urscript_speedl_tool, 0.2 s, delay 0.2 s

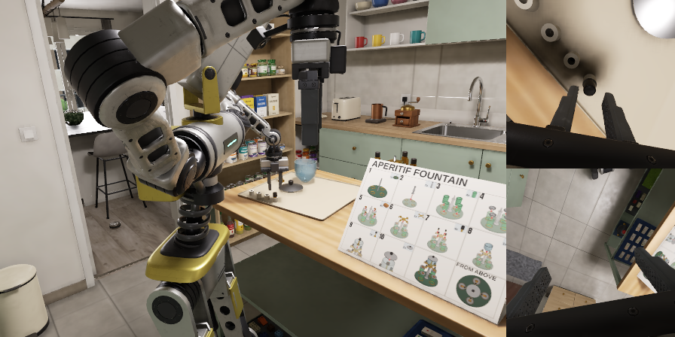R 84 93 503, 0 100 0, 23 0 97, 110. L 68 484 1334, 1 100 0, 100 -1 -1, 32. Base. Camera 555, -1 29 96, 100 5 0

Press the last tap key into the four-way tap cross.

speedl(in_tool([0.000, 0.000, 0.000, 0.00, 0.00, 0.00]), a=5) # right
rq_move(0) # right
speedl(in_tool([0.000, -0.002, 0.051, 0.00, 0.00, 0.00]), a=5) # left
rq_move(180) # left
set_base([0.000, 0.000, 0.00])
